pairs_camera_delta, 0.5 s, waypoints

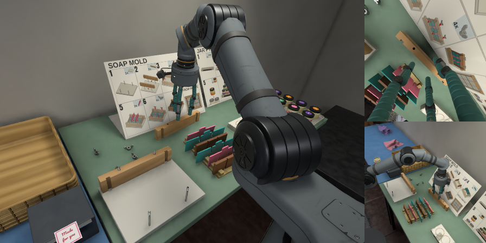R -5 -37 846, -8 82 57, -67 -47 57, 60. Base. Camera 539, 8 -82 -57

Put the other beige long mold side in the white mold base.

position x=-6 y=+45 z=+30 rotation rx=+0.0 ry=-0.1 rz=-0.1
